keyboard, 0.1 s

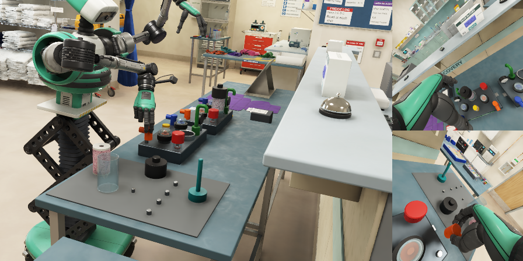R -139 451 1296, 1 100 -1, 9 -1 -100, 21, tips 15 29 124, 25 65 125, 7 66 125, -10 43 56, -22 42 51. L -15 128 1755, 0 100 1, -98 0 21, 96, tips 15 12 123, 21 -106 124, 4 -106 125, -13 -107 122, -28 -104 102. Base. Camera 575, 3 33 95, 100 -8 0

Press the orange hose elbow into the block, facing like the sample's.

R> a3 f2 w13 x15
